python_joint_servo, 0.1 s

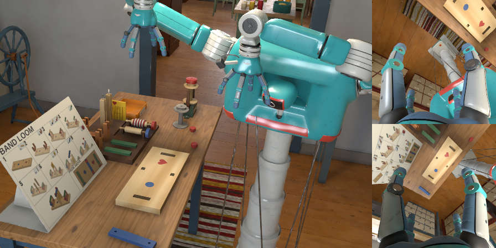R joints 103 97 -66 104 120 -115 -53, 336 -404 515, 0 0 -100, 0 100 0, 126, tips 0 -73 123, 72 0 123, 0 72 123, -72 0 123. L joints 114 16 -66 79 -69 99 0, 347 -62 435, 0 0 -100, 0 -100 0, 126, tips 0 73 123, 73 0 123, 0 -73 123, -73 0 123. Torso joints 547. Base. Camera 1467 214 915, -83 -33 -46, -40 91 6
right.servo_j([1.798, 1.693, -1.151, 1.815, 2.093, -2.003, -0.918])
right.gripper.move(0.126)
right.move_thumb(0.000, -0.073, 0.123)
right.move_index(0.072, 0.000, 0.123)
right.move_middle(0.000, 0.072, 0.123)
right.move_ring(-0.072, 0.000, 0.123)
left.servo_j([1.985, 0.285, -1.148, 1.384, -1.206, 1.736, 0.004])
left.gripper.move(0.126)
left.move_thumb(0.000, 0.073, 0.123)
left.move_index(0.073, 0.000, 0.123)
left.move_middle(0.000, -0.073, 0.123)
left.move_ring(-0.073, 0.000, 0.123)
torso.move(0.547)
base.move(0.000, 0.000, 0.000)

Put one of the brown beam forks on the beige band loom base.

right.servo_j([1.798, 1.693, -1.151, 1.815, 2.094, -2.004, -0.918])
left.servo_j([1.985, 0.285, -1.148, 1.383, -1.207, 1.735, 0.004])
base.move(0.001, 0.004, -0.112)
